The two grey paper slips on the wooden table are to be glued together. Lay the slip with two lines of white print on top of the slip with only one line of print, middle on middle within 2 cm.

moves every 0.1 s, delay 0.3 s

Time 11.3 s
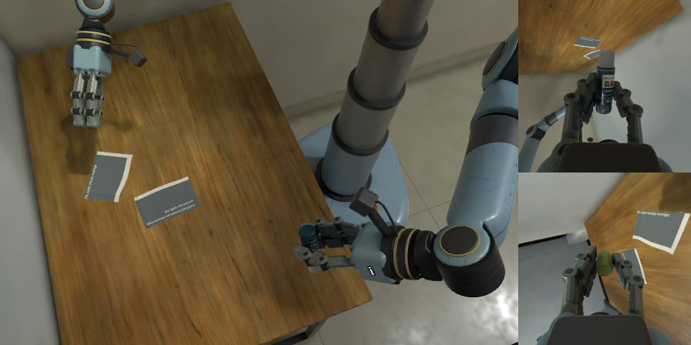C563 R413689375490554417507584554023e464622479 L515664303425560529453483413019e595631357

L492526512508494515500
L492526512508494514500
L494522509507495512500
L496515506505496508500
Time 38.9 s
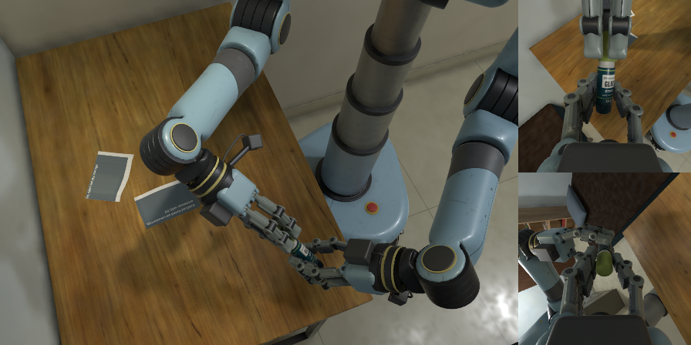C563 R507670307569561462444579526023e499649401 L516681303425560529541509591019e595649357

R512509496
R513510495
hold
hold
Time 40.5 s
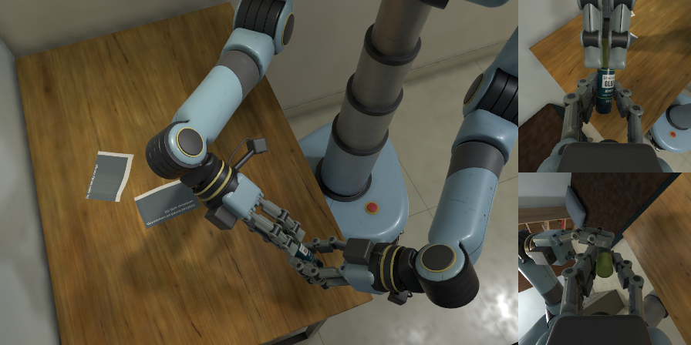C563 R509671306569561462444579526023e500649400 L516681303426560528541508591023e595649357

hold
L501499500
L507494498
R500500502500500501500 L515488495
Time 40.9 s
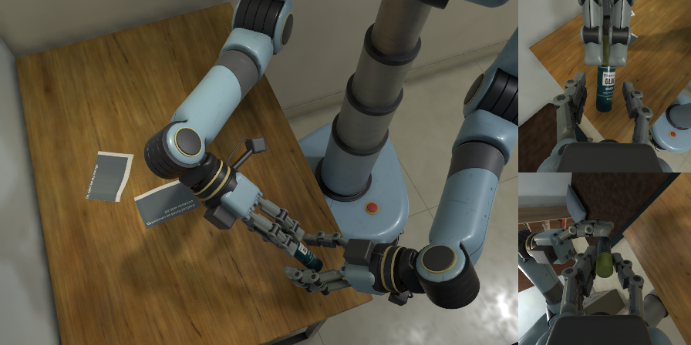C563 R509671306569561462444579526023e500649400 L516681303425560528541508591056e595649357

R495503512502500504500 L523483493
R489508524503500507500 L529481492
R483513536504500510500 L536483493
R481515543506500513500 L540485495
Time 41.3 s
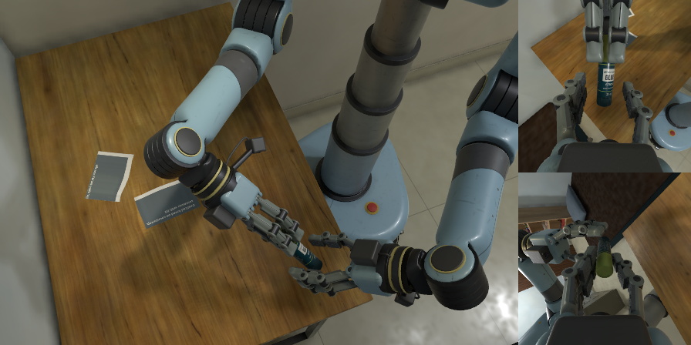C563 R509671306569562462444579526023e500649401 L519678302425560528541509591056e597649356

R480516546507500514500 L543488496
R481516547507500514500 L543490496
R481517548507500514500 L535493497
R482516549508500513500 L525495498
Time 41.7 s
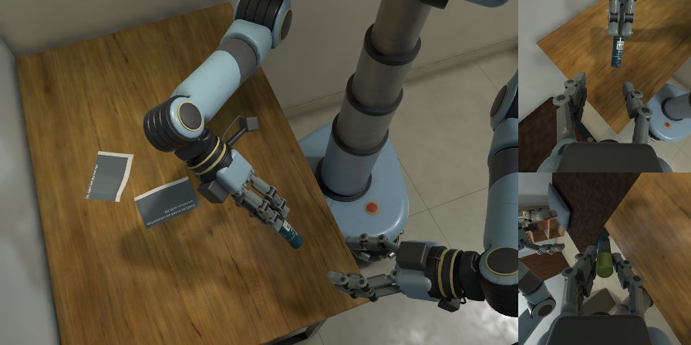C563 R502676320559573466434568531023e500654410 L533671298425560528541509591056e608651354

R482516550508500513500 L513498499
R483516549508499513500 L504499500
R484516550508499513500
R485515550508499513500
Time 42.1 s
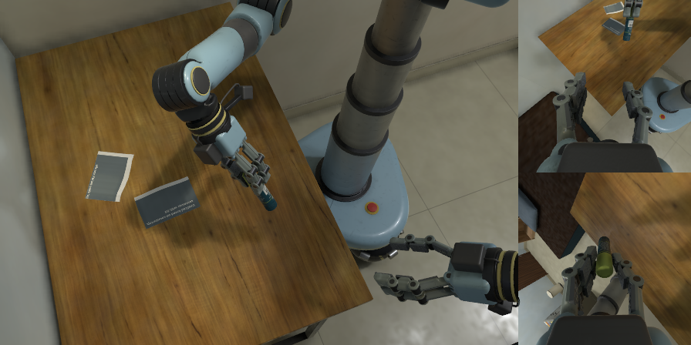C563 R494683340543586473422550537023e501660425 L549668297425560528541509591056e621651352

R486515550508499513500
R486515550508499512500
R487515551508499512500
R488516550508498512500
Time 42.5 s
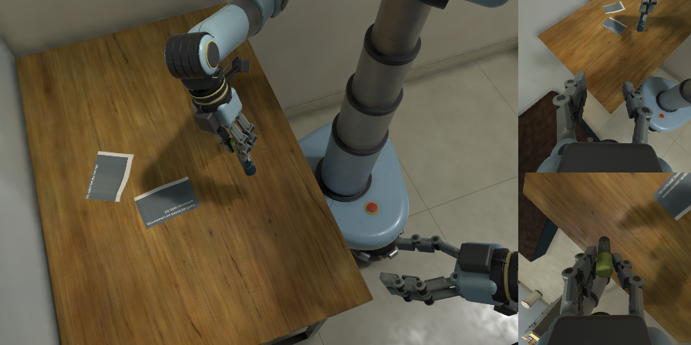C563 R487690362525595483414530541023e502663440 L550668297425560528541508591056e622651352

R490519542507498511500
R493523532505499509500
R496525519503500505500
R499525508
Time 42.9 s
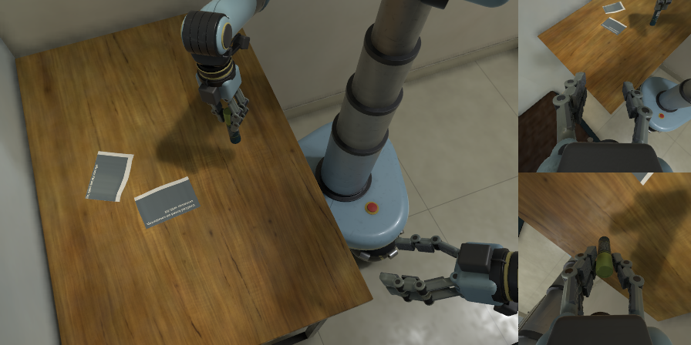C563 R482696383508600495410510542023e504663458 L549668297425560529541508591056e622651352

R500520502
R500514501
R500507500
hold
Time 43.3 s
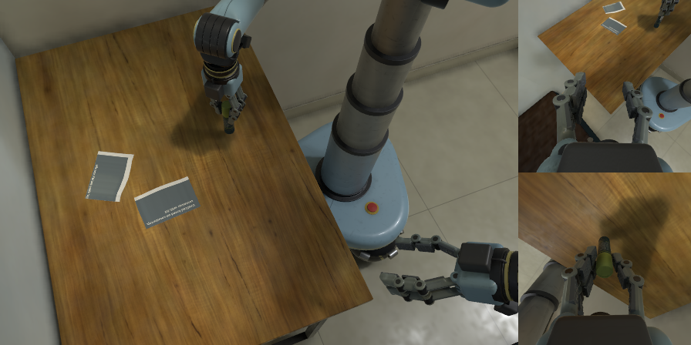C563 R480707392500600500409500542023e508662466 L550668297425560528541508591056e622651352

hold
hold
hold
hold
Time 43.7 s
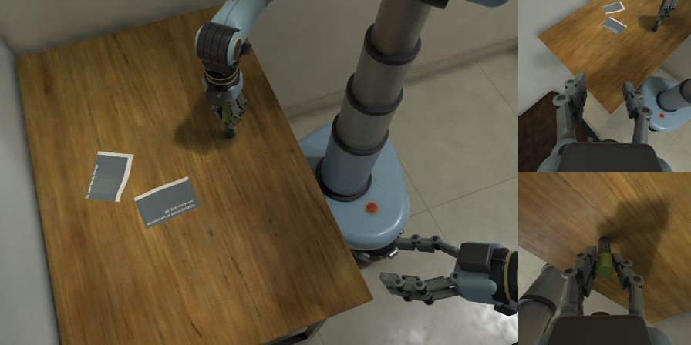C563 R480711392500600500409500542023e509662466 L549668297425560528541508591056e622651352

R500501500
R500502500
R500503500
R500504500
R500504501
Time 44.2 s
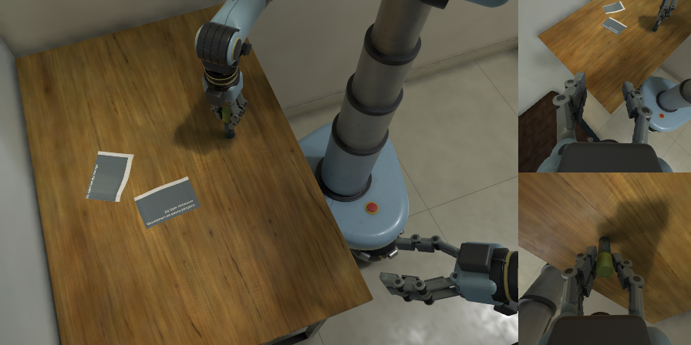C563 R480711392500600500409500542023e509662466 L549668297425560528541508591056e622651352

R500500500
hold
R500500500
hold
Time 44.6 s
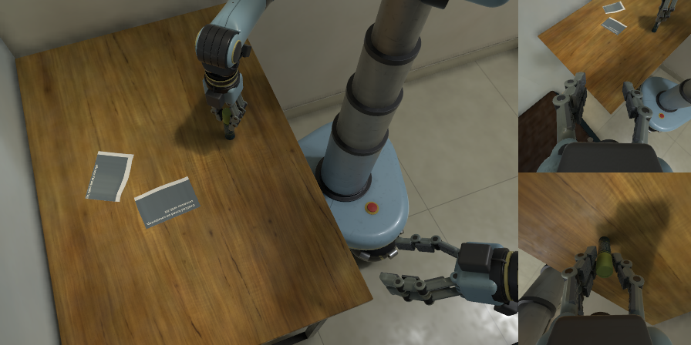C563 R480712392500600500409500542023e509662466 L550668297425560528541508591056e622651352

hold
hold
R500500501500500500533
hold
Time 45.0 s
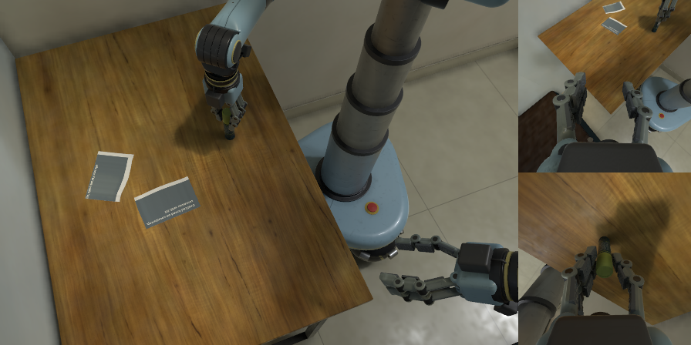C563 R480712392500600500409500542023e509662466 L550668297425560528541508591056e622651352

hold
hold
hold
hold
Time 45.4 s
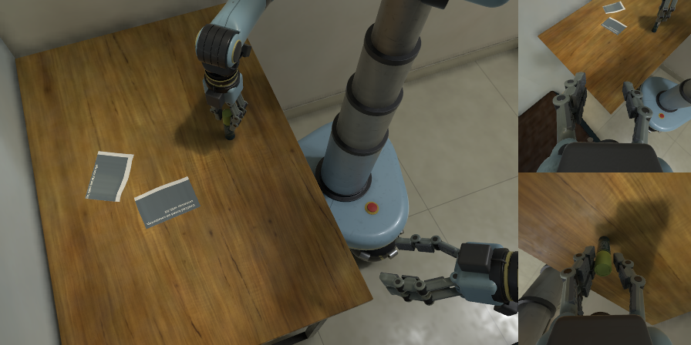C563 R480712392500600500409500542034e509662466 L550668297425560528541508591056e622651352

hold
R501493500
R501484500500500500514
R499475498
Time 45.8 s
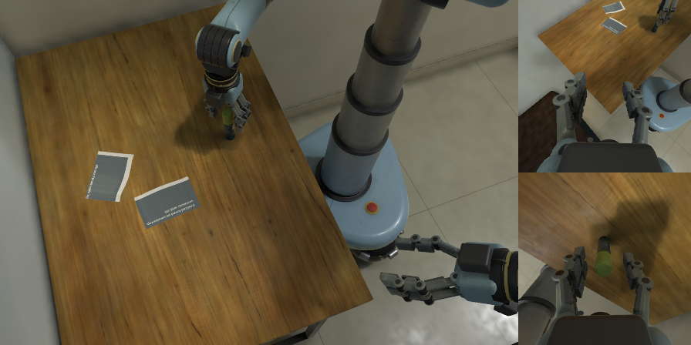C563 R480712392500600500409500542056e509662466 L550668297425560528541508591056e622651352

R497469496500501500500
R490476488500507501500
R481490477501513501524
R476500469501516500500
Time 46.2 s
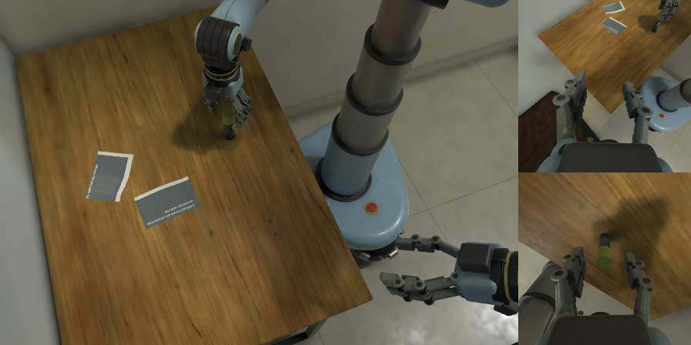C563 R480706392500600500409500542064e508662466 L550668297425560528541508591056e622651352

R474504466500517500500
R472508465500517500500
R471511464500517500500
R471513463499517501500
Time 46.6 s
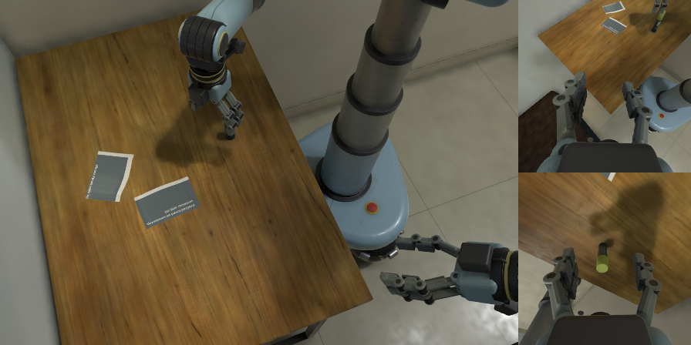C563 R473700383500600500417500556088e501662456 L550668297425560528541509591056e622651352

R471514463499517501500
R471514463499517501500
R471514463499517501500
R475512468499515501500
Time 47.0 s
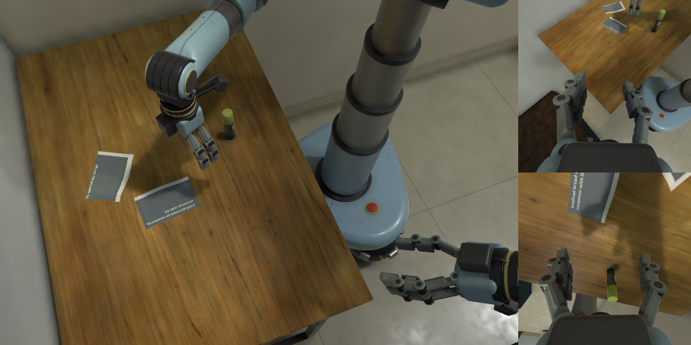C563 R461704368500600501434500575094e493661440 L549668297425560528541509591056e622651352

R482509476499511501500
R490505487499506501500
R496501495
R499500500
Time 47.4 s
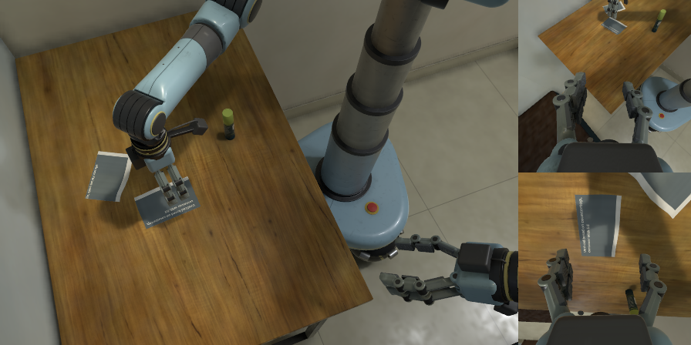C563 R449710353500600501454499589094e486655423 L549668297425560528541508591056e622651352

hold
R501500501500500500500
hold
R501505500
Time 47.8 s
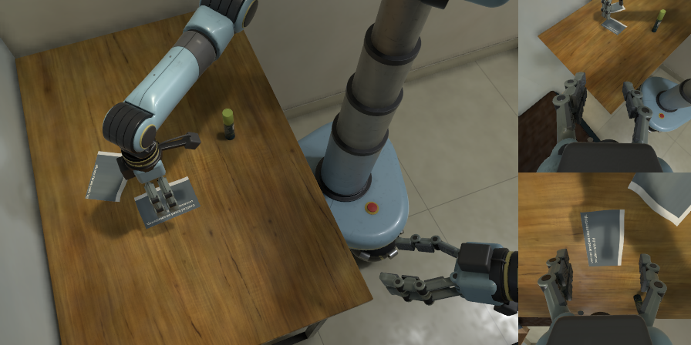C563 R446712349500600500459500591094e484653419 L549668297425560528541508591056e622651352

R500520500
R501533500
R501539500
R501534500
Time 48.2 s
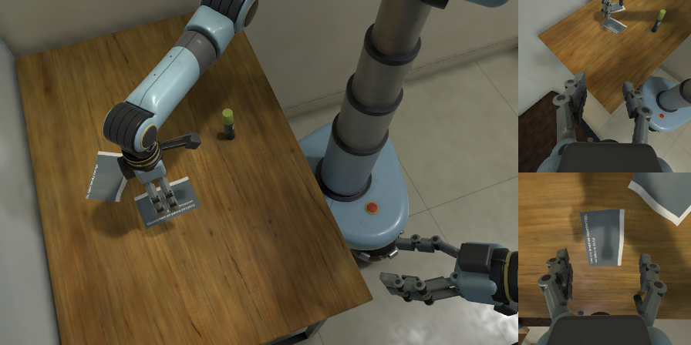C563 R446712349500600500459500591094e484654419 L550668297425560528541508591056e622651352

R500518500
R500505500
hold
hold
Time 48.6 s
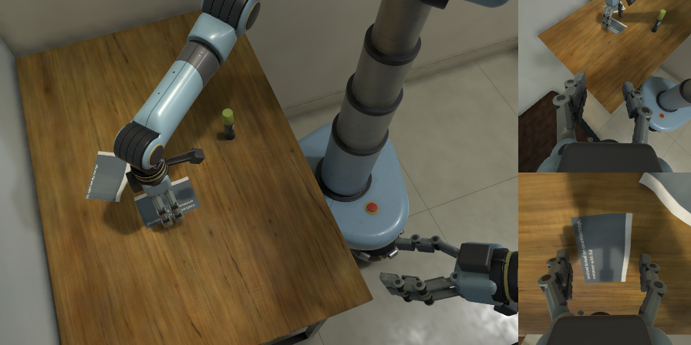C563 R446727349500600501459499591094e485653416 L549668297425560528541508591056e622651352

hold
R500501500
R500502500
R500502500
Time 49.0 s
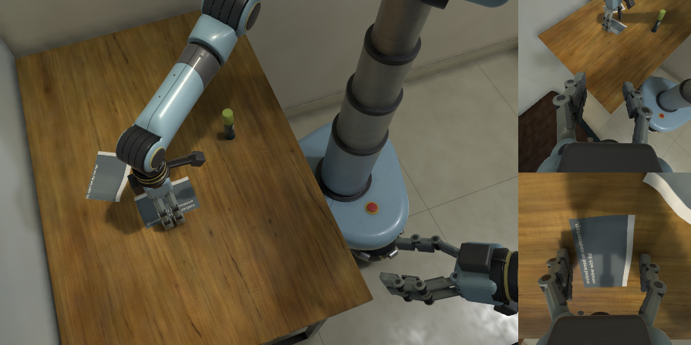C563 R446729349500600500459500591094e485653416 L550668297425560528541508591056e622651352

R500503501
R500500500
hold
hold
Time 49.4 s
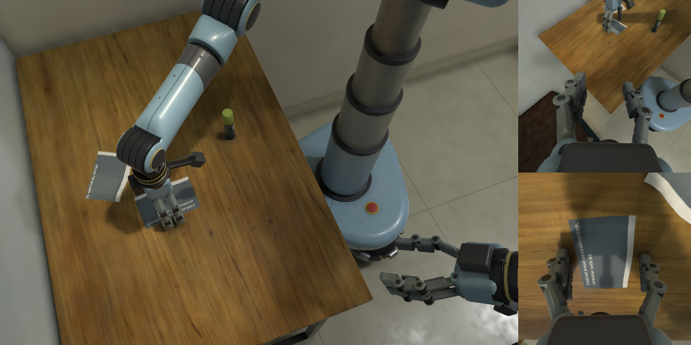C563 R446729349500600500458500591094e485652416 L549668297425560528541508591056e622651352

hold
hold
hold
R500499501500500500460
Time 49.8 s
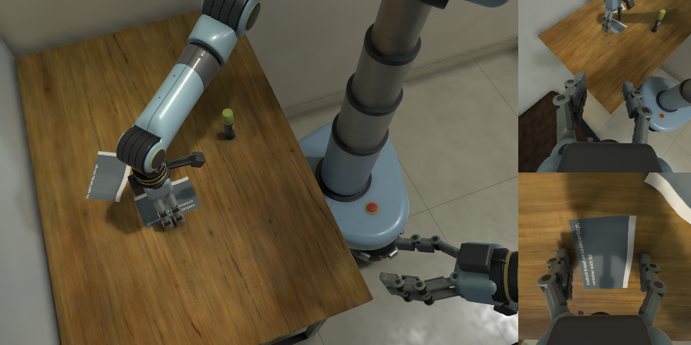C563 R446730349500600500458500591094e485652416 L549668297425560528541508591056e622651352

R501499501500501500460
R500500501500501500460
R500500501500500500460
R500502501500500500462
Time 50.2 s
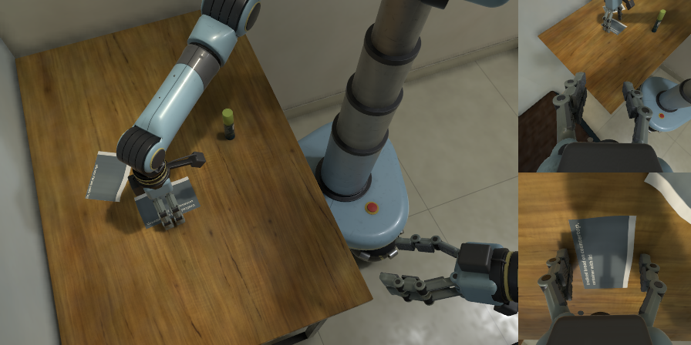C563 R446729349500600500458500591094e485653416 L549668297425560528541508591056e622651352

R500503501
R501503500
R501503500
R501502501
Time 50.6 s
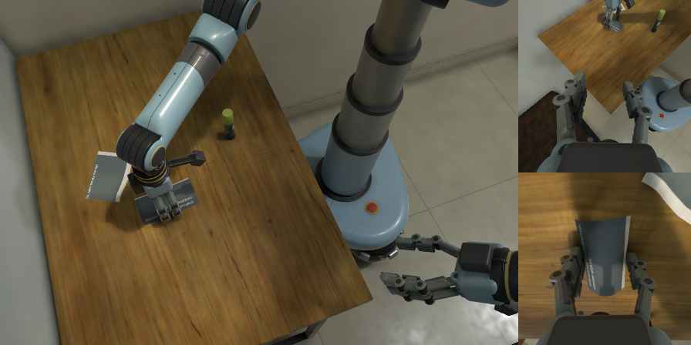C563 R446728349499600500459500591059e485653416 L550668297425560528541509591056e622651352

hold
hold
R501500500
R501497500
R501490500
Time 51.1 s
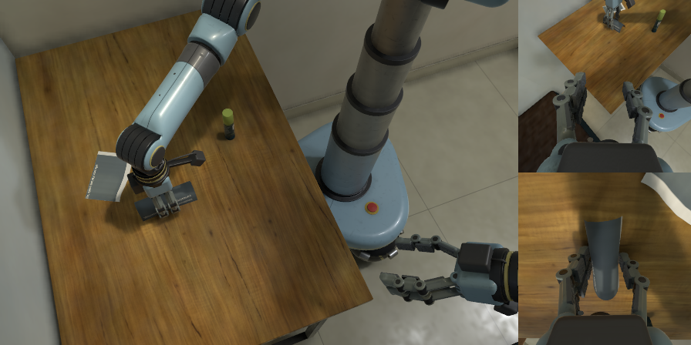C563 R446728349499600500459500591044e485653417 L550668297425560528541508591056e622651352

R499484501500499500500
R496481502500497500500
R493481503500495500500
R487487506501490500500
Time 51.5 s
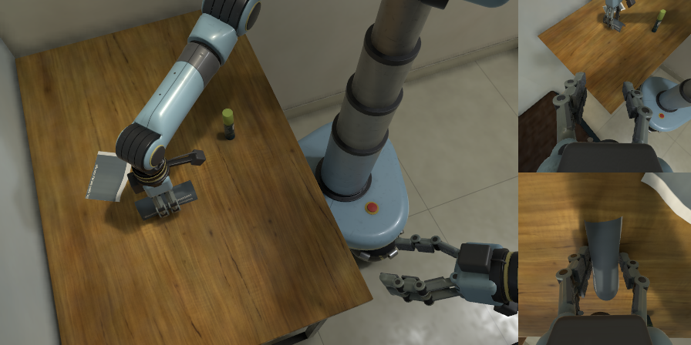C563 R447726349500600500459500591044e486653417 L549668297425560528541508591056e622651352

R482494508501485500500
R480497509500483499500
R479498509500482499500
R479498510500482500500
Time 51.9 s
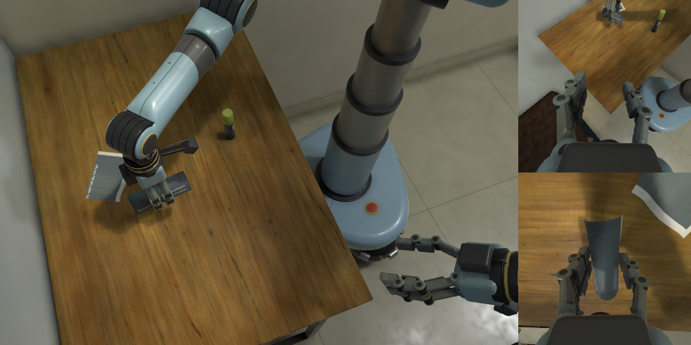C563 R443719350499600500451500587044e483653419 L550668297425560528541508591056e622651352

R479498510500483500500
R479498510500483500500
R479498509500483500500
R479498509500483500500
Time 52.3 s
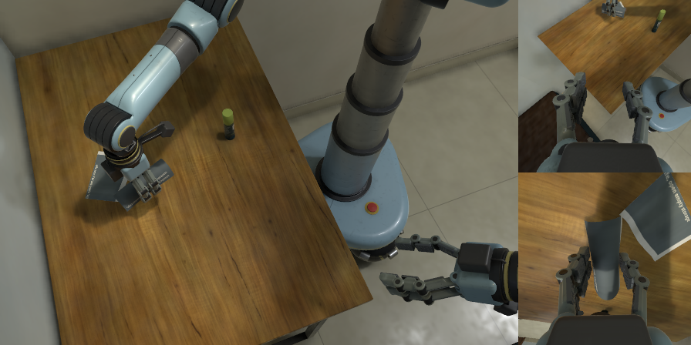C563 R435718354500600500430500572044e477651421 L549668297425560528541508591056e622651352

R479497509500483500500
R479498510500482500500
R479498510500482500500
R479498510499483500500
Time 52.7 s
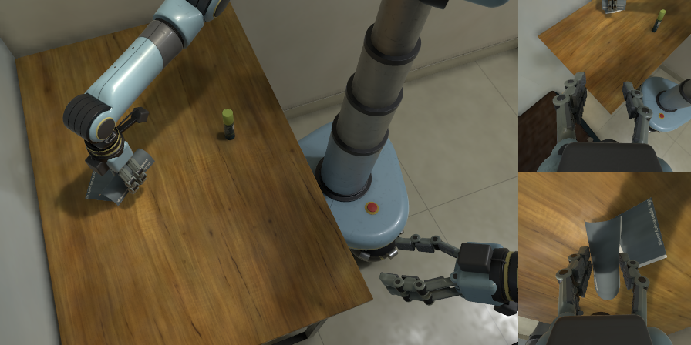C563 R425718358500600501414500551044e471648422 L549668297425560528541508591056e622651352

R480498509499484500500
R484498508500486500500
R488498505500490500500
R494499503500495501500
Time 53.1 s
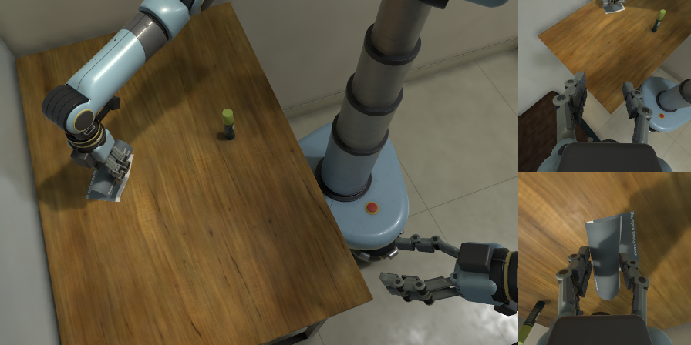C563 R416717362501600500404500527044e466645423 L549668297425560528541508591056e622651352

hold
hold
hold
R500500500 L500500500
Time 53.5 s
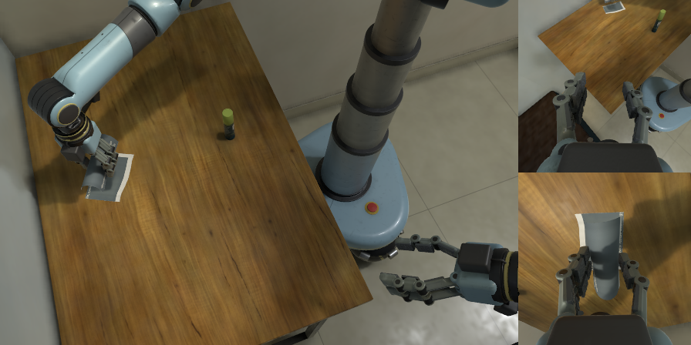C563 R411717365500600500401500512044e463642423 L549668297425560528541508591056e622651352

R500505500e500505499 L500505500e500505500
R500513500e500513499 L500513501e500514500
R501520500e500520499 L500520501e500520500
R500521500e500521500 L500521500e500521500
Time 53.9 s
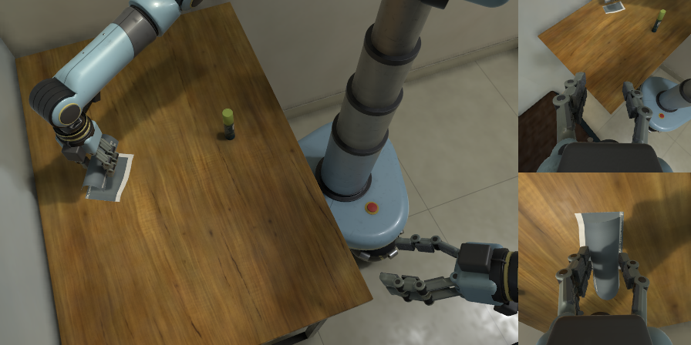C563 R411717365500600501401500512044e463643423 L549668297425560528541508591056e622651352

R500517500e499520501 L500517500e500520499
R500508500e499513501 L501509500e500512499
hold
hold
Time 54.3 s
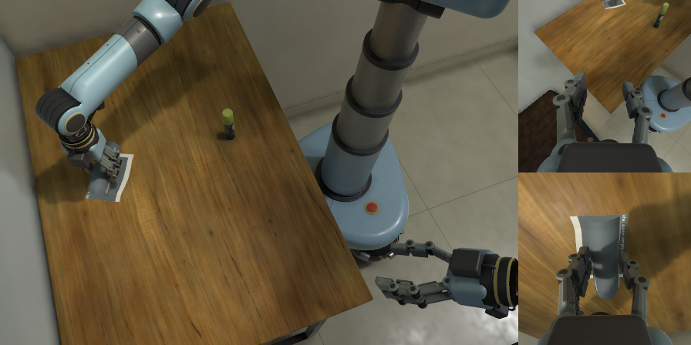C563 R411725365500600501401500512044e463650423 L549675297425560529541508591056e622658352

R500500501
hold
R500500501500500500540
R500500500500500500540
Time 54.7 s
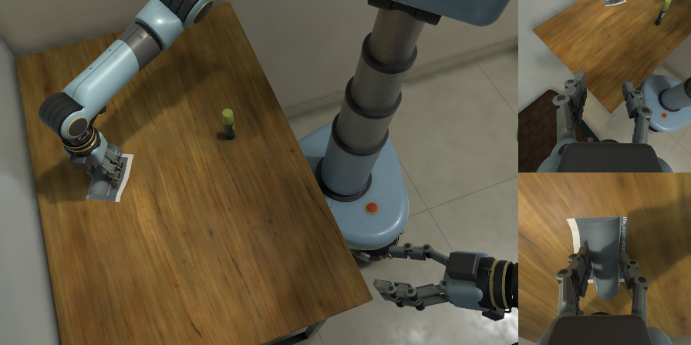C563 R411727365500600500401500512044e463653423 L550678297425560528541509591056e622661352

R500500500500500500540
R501500500500500500533
hold
hold
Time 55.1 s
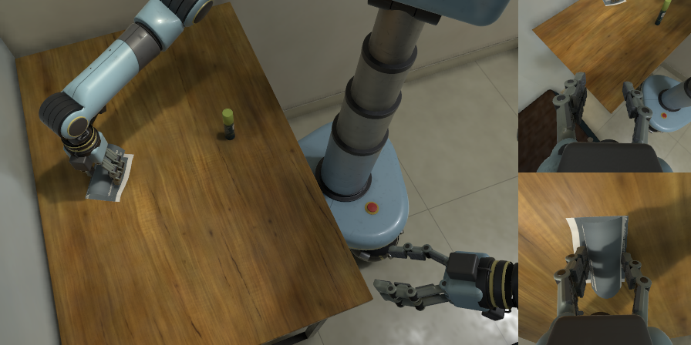C563 R411727365500600501401500512056e463653423 L550678297425560528541508591056e622661352

R500499500
R500493500
R500484501
R500485502
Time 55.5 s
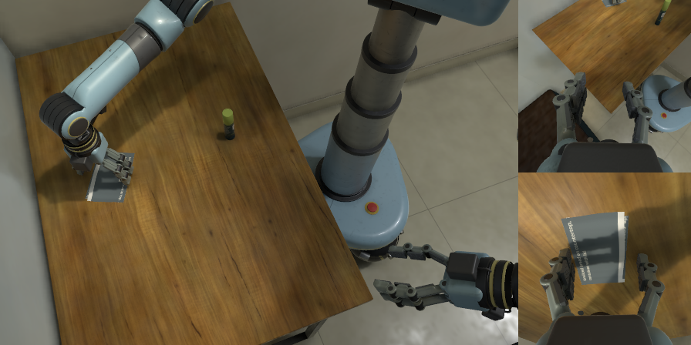C563 R411727365500600501401500512089e463653423 L550678297425560528541508591056e622661352

hold
hold
hold
R500502499500500500460
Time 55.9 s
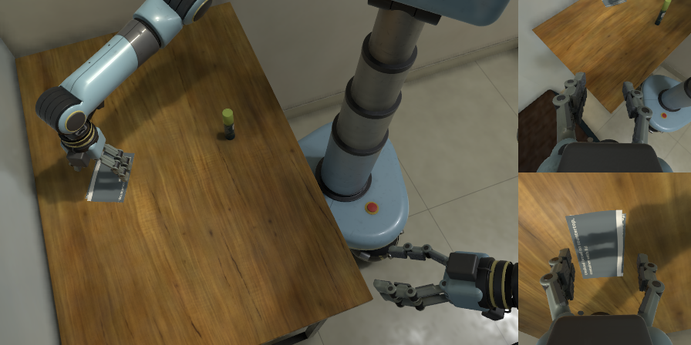C563 R411722365500600500401500512089e463653425 L550678297425560528541508591056e622661352

R501504499500500500460
R502504499500500500460
R501504499500500500460
R501504499500500500460
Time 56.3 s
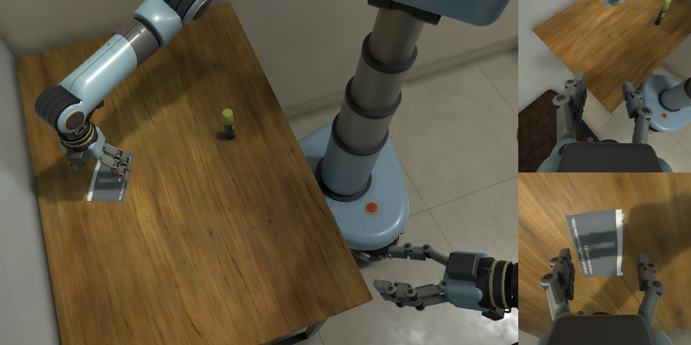C563 R411723365500600501401500512089e463653425 L550678297425560528541508591056e622661352

R502504499499500500463
R502504499
R501506500500500500500
R501510500
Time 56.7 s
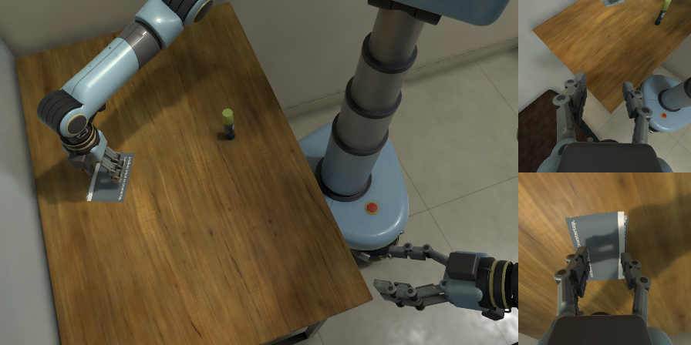C563 R412725365500600501401500512042e463653424 L550678297425560528541508591056e622661352

R501513500 L500499500
R500509500
R501508501
hold
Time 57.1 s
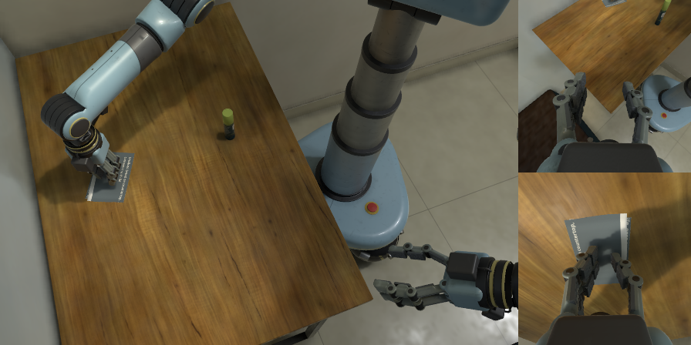C563 R412728364500600500401500512020e464653423 L550678297425560528541508591056e622661352

R501507501
R501502501
R501497499
R499496491
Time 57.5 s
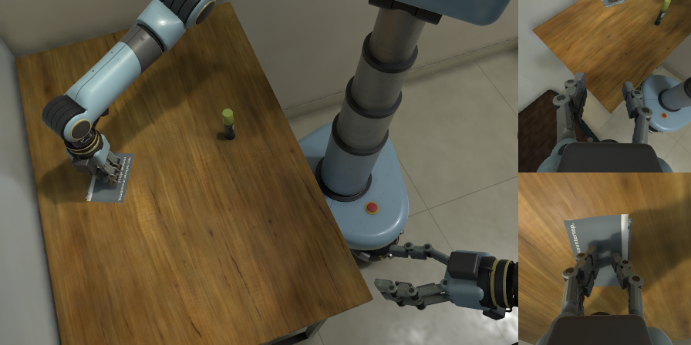C563 R412728364500600500401500512020e464653422 L550677297425560528541509591056e622661352

R498497483
R499504486
R500510495
R500508500
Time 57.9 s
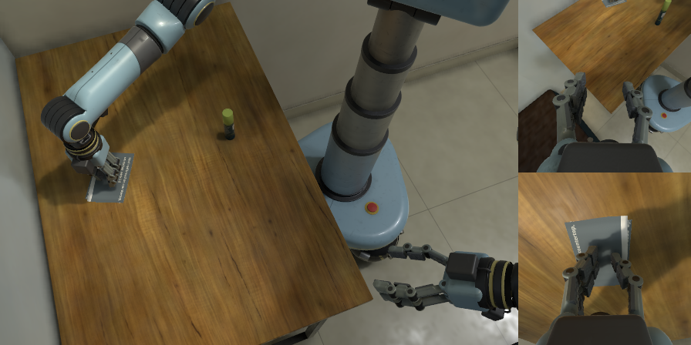C563 R412727363500600500401500512020e464652421 L549678297425560528541508591056e622661352

hold
R501508502
R501507502
R500503502 L499500500
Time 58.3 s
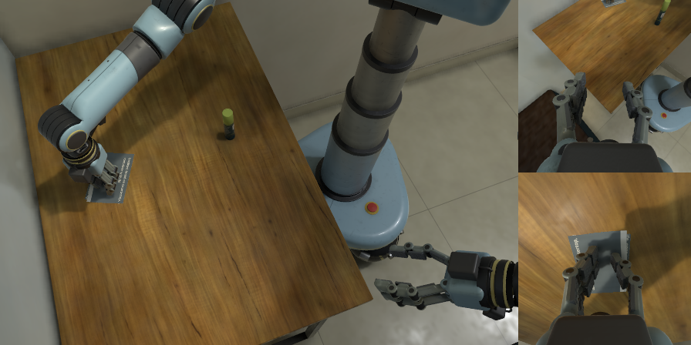C563 R411728359500600500401500512020e463649415 L550677297425560528541509591056e622661352

R500498500
R499496491
R498497483
R499503487
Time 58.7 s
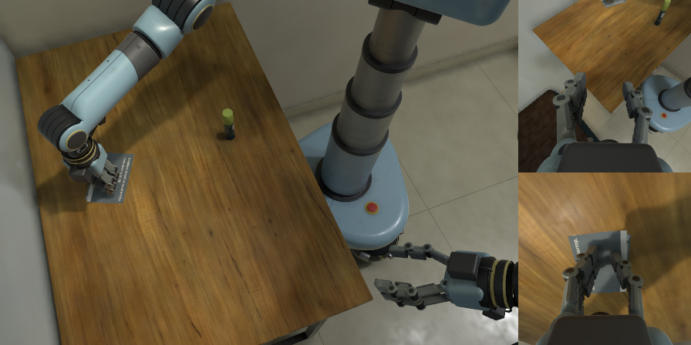C563 R411728359500600500401500512019e463650415 L550678297425560528541509591056e622661352

R500510495
R500509501
hold
hold
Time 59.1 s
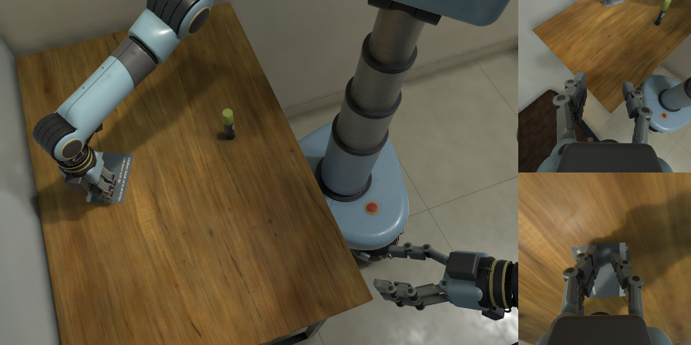C563 R411728354500600500401500512020e463645409 L550678297425560528541508591056e622662352

hold
hold
R501500502
R501489501500500500540
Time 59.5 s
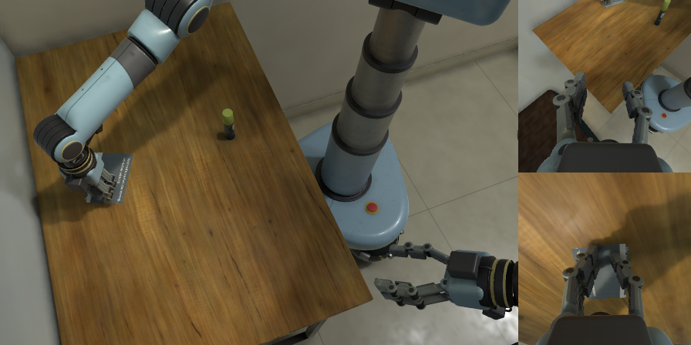C563 R411728354500600500401500512020e462644407 L550678297425560528541509591056e622661352

R500472501500500500540
R500457501500500500540
R501449501500500500540
R500448500500500500536 L500500500
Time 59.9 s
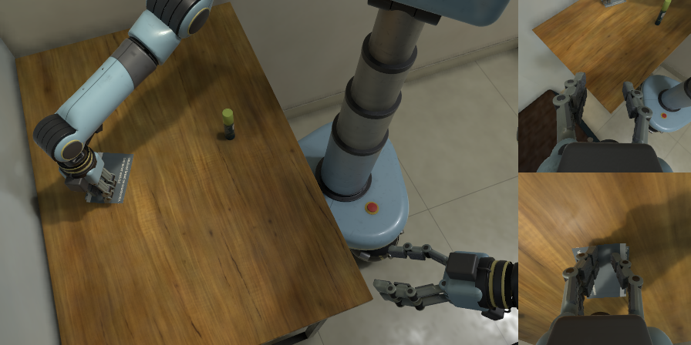C563 R411727354500600500401500512021e463646410 L549678297425560528541508591056e622662352

R500456500
R500467501
R500482501
hold
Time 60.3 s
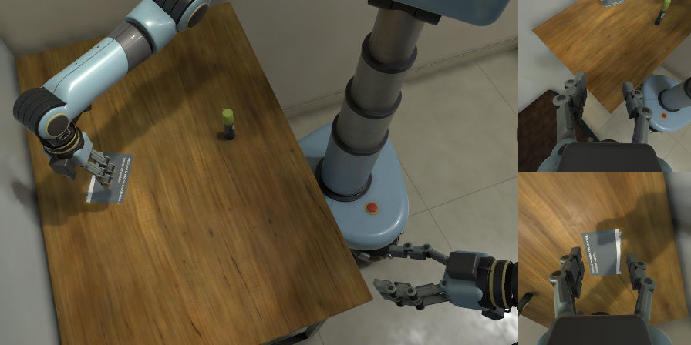C563 R411706354500600500401500512072e461648416 L549678297425560529541508591056e622661352

hold
hold
hold
hold
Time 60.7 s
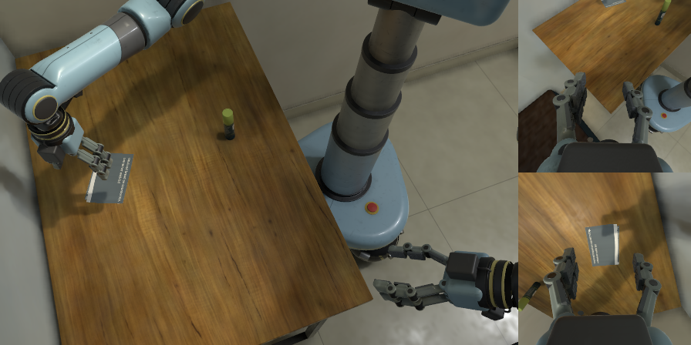C563 R411698354500600500401500512080e459647417 L549678297425560528541508591056e622661352

hold
hold
hold
hold
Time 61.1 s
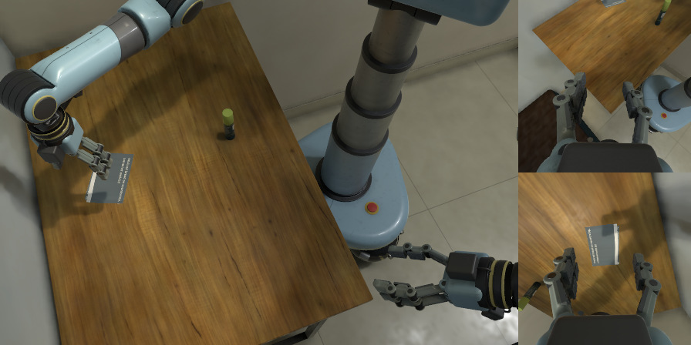C563 R410698354500600500401500512080e459647417 L549678297425560528541508591056e622661352

hold
hold
hold
hold
